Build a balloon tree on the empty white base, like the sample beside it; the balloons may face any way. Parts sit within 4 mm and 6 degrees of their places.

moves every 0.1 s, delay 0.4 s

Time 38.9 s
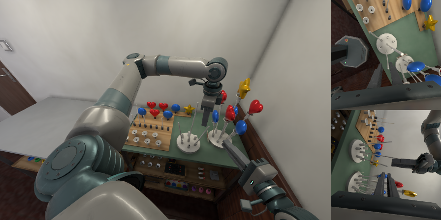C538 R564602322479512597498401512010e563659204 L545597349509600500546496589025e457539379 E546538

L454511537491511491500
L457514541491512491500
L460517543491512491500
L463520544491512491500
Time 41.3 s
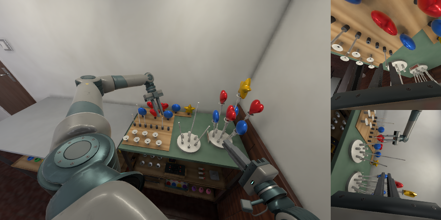C538 R565602322480512597498401512010e564659204 L493630395534581452582500557018e411559368 E546538

hold
hold
hold
L500499499500500500481
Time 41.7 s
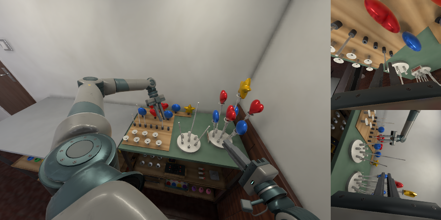C538 R565602322480512597498401512010e564659204 L495636392534581452582500557018e411561368 E546538

hold
hold
hold
L500497499
L500487499
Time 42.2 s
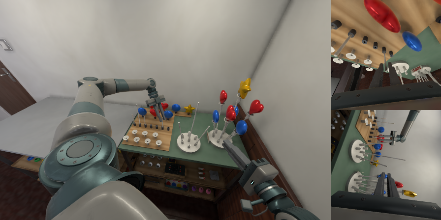C538 R565602322480512597498401512010e564659204 L495636391534581452582500557005e411561368 E546538

L500475499
L502467498
L506465496
L520470491499500501500
L535476486499500502500
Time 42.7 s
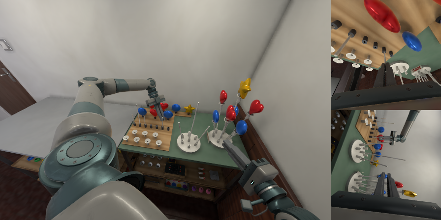C538 R565602322480512597498401512010e564659204 L495634391534581452582500557004e411560368 E546538

L549482480498500504500
L558485477499500504500e539495518
L561486474498500504500
L562487474499500504500
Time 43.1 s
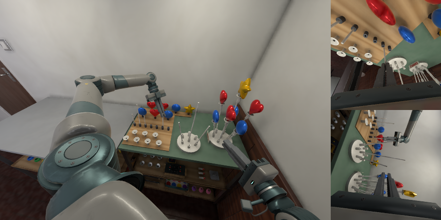C538 R565602322480512597498401512010e564659204 L499623390533581452582501558004e413558369 E546538

L562488473498500505500
L562490474498500505500
L563493473498500505500
L562498473499500505500e560498510
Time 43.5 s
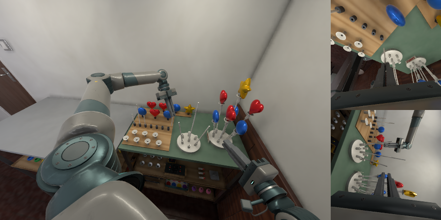C538 R565602322480512597498401512010e564659204 L518618383529582450582506557004e427557375 E546538

L558504474499500504500e558500507
L551509477e551502504
Re500500501 L536514483500499502500
L520516488500499501500
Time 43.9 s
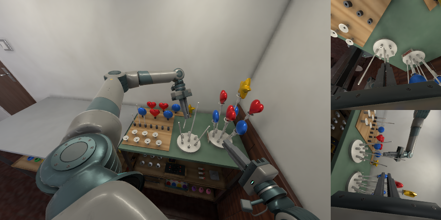C538 R564602322480512597498401512010e564659204 L539616374523582448581513557004e446557379 E546538

L508512494
hold
hold
L500499498
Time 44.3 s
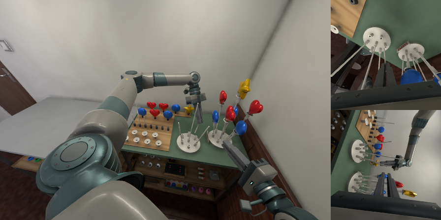C538 R564603322480512597498401512010e563659204 L555620367520583447581516557004e460559380 E546538

hold
L500500498
L499504499
L498509498
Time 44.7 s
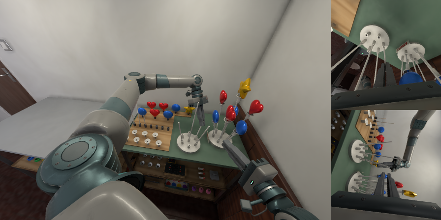C538 R564602322480512597498401512010e563659204 L556622366520583447580516557004e461559380 E546538

L497514498
L497517498e502505500
L496519498500500500500
L496518498
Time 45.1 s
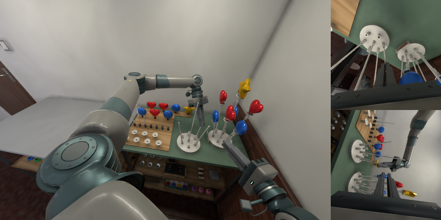C538 R564602322480512597498401512010e563659204 L556623366520583447580517557004e460560380 E546538

L497512498
L499506498
hold
hold
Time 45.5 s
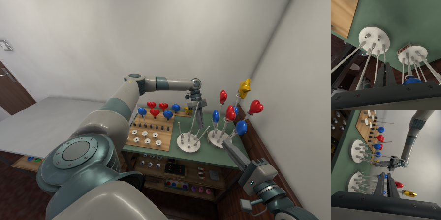C538 R564602322480512597498401512010e563659204 L555629366520582447580517557004e460562380 E546538

L500500499500500500521
hold
hold
L500498498
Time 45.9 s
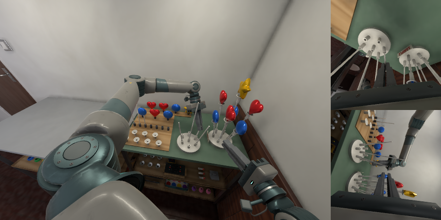C538 R564602322480512597498401512010e563659204 L555631366520582447580517557004e460563380 E546538

L499493501
L496484507
L492476514
L485472517501500500500
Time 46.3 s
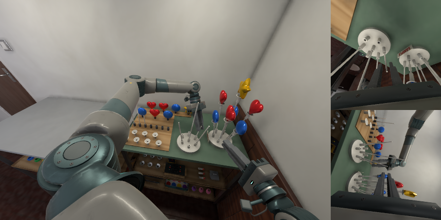C538 R564602322480512597498401512010e563659204 L555632366520582447580517557025e460563380 E546538

L474473518503501501500
L460476519506501502500e471483499
L448478519508501503500e460482497
L440480519509501504500e454483494
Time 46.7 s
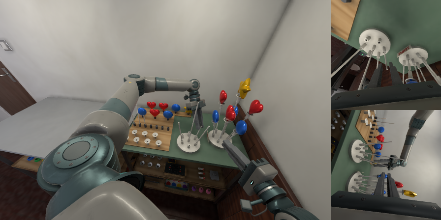C538 R564602322480512597498401512010e563659204 L553627369520582447580517557025e458561380 E546538

L436481519509501504500e452488492
L435482520510501505500e453489490
L435483519511501505500e453491488
L435484518512502505500e454492486
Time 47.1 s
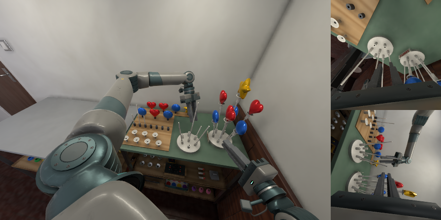C538 R564602322480512597498401512010e563659204 L540619376518586453581515557025e445555379 E546538

L435484518512502505500e455492484
L434484518512502506500
L435483518512501506500
L434483517512501506500
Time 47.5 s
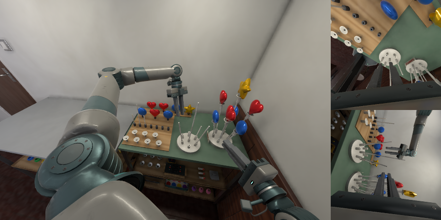C538 R564603322480512597498401512010e563659203 L518614383513592463580511558025e428552375 E546538

L434483516512501505500
L434484515511502505500
L434484515511502505500
L434486515510501505500
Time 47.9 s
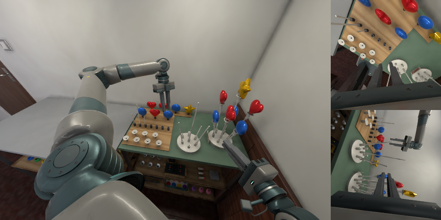C538 R565602322480512597498401512010e564659204 L496608390508597477581508558025e412550368 E546538

L436488514509501505500
L441492512507501504500
L453498509505501503500
L469506505504500502500
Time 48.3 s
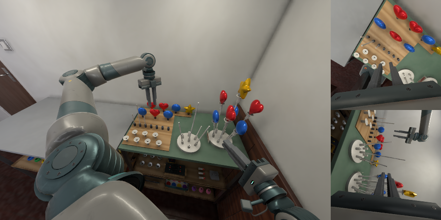C538 R565602322480512597498401512010e564659204 L473603396502600490582504558025e398552360 E546538

L483508502
L493506500
hold
hold
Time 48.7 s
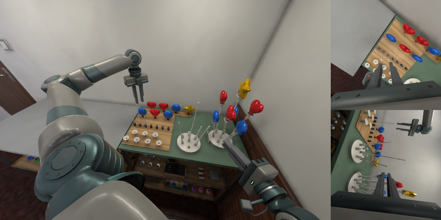C538 R565602322480512597498401512010e564659204 L454601401498600498582502557025e388554352 E546538

hold
L501507498500500500493
L501515498
L501525498
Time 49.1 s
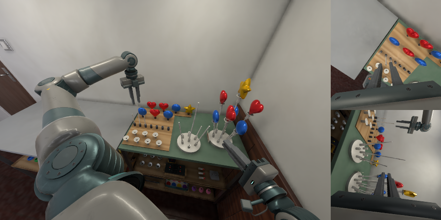C538 R565602322480512597498401512010e564659204 L451603401498600500582502557025e387554351 E546538

L500529499
L499528499
L499522499
L499513498
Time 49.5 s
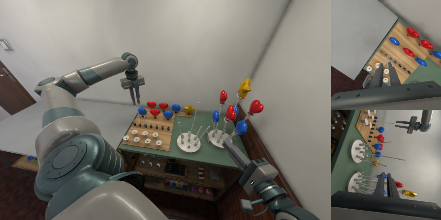C538 R565602322480512597498401512010e564659204 L451607401497600500582502557018e387555350 E546538

hold
hold
hold
L500498499501500500481
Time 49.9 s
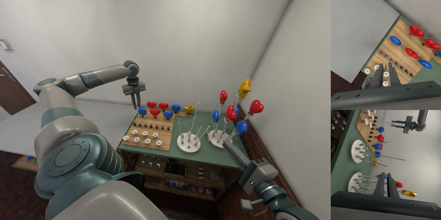C538 R565602322480512597498401512010e564659204 L451616401497600499582502557018e386555349 E546538

hold
hold
hold
L500497499
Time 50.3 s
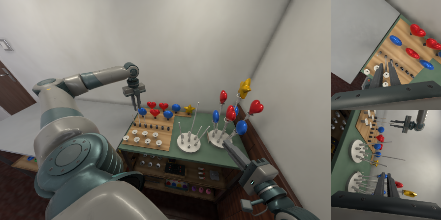C538 R565602322480512597498401512010e564659204 L451617401497600500582502557013e386555349 E546538

L501487499
L502475498
L503465496500500500500
L506464492
L518468481499500500500
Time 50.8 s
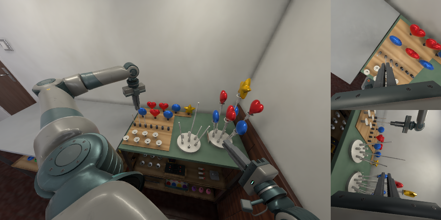C538 R565602322480512597498401512010e564659204 L451616401497600500582502557004e386555349 E546538

L531475471498500500500
L548483469497500500500
L559489474496500500500
L567494483496500500500e546488534
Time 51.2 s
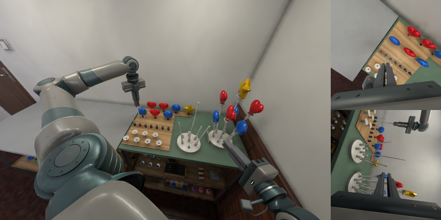C538 R565602322480512597498401512010e564659204 L453606400498600500582502557004e387554351 E546538

L569497490496500500500e552485535
L570497496496500500500
L570497498496500499500
L570497499496500499500
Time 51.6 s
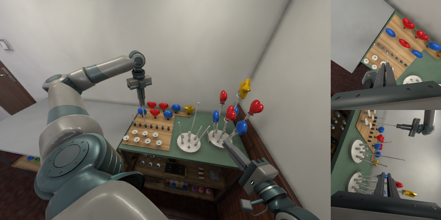C538 R565602322480512597498401512010e564659204 L469600391497600497582504557004e398552360 E546538

L571497498496500499500
L571497496496500499500
L571497494496500500500
L570498492497500500500e567491515
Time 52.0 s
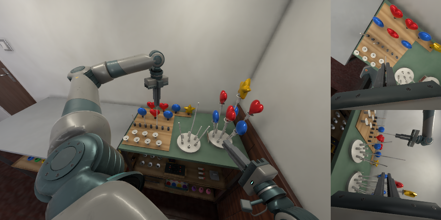C538 R565602322480512597498401512010e564659204 L492600389497600492582508557004e417547371 E546538

L569498490497500499500e565492511
L565500487498500499500e559494507
L558502485498500499500e553497504
L541508486e538501502
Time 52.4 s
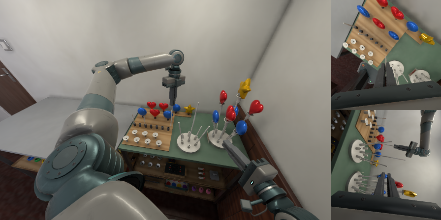C538 R565602322480512597498401512010e563659204 L516599388496599486582511557004e440544378 E546538

L525512489e523504501
L510510493e510507501
Le505506501
hold
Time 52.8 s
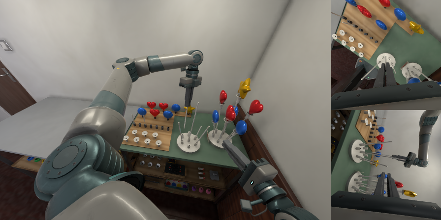C538 R564602322480512597498401512010e563659204 L538600384497599483582512556004e458542380 E546538

hold
hold
L500504498
L500509497
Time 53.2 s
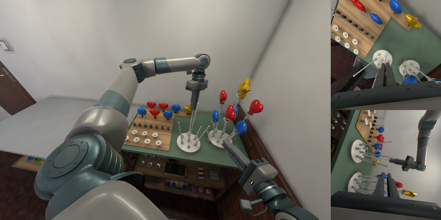C538 R564602322480512597498401512010e563659204 L542603383497599483582512556004e461544380 E546538

L499515496
L499517496
L499518495
L500518495
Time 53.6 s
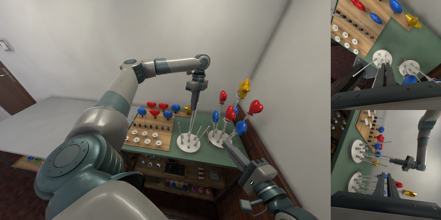C538 R564603322480512597498401512010e563659204 L542604383497599483582512556004e460545380 E546538

L500513496
hold
hold
L500500499500500500521
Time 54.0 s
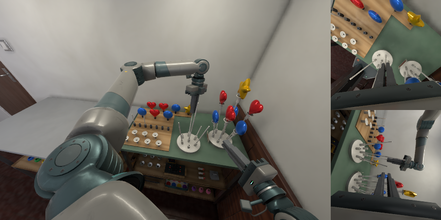C538 R564603322480512597498401512010e563659204 L542610382497599483582512556004e460548380 E546538

hold
hold
L500498498
L500496498
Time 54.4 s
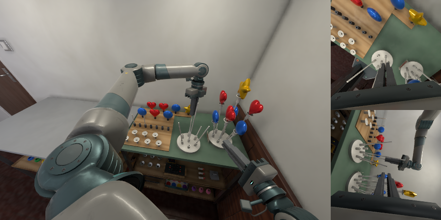C538 R564603322480512597498401512010e563659204 L542613381497598483582512556005e460549380 E546538

L500487500e501491499
L500476503
L500466505
L498464505
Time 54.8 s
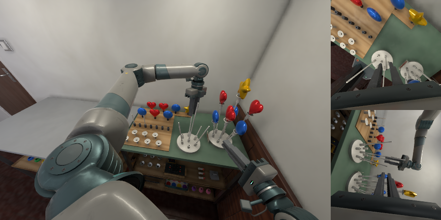C538 R564603322480512597498401512010e563659204 L542613381497598483582512556025e460549380 E546538

L488471507
L474481509501500500500
L457493513502500500500
L445501514503500499500
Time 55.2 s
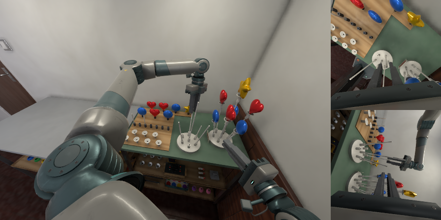C538 R564601322480512597498401512010e564659204 L542605383497598483582512556025e460543380 E546538

L438507514504500499500e442506493
L436511513504500499500
L436513511504500500500
L436516510504500500500
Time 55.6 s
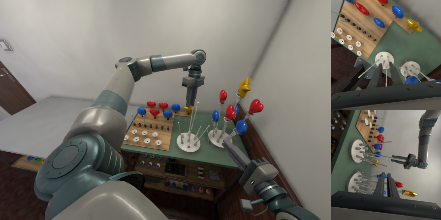C538 R564602322480512597498401512010e563659205 L532599386497599484582511556025e449543379 E546538

L436517509505500500500
L436518509505500500500
L436518508504500500500
L437519507504500500500
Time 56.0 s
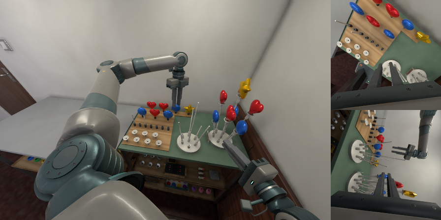C538 R564602322480512597498401512010e564659204 L511603391499599489582507557025e428547375 E546538

L438520507504500500500
L438522506504500500500
L441524506504500500500
L447525505503500500500
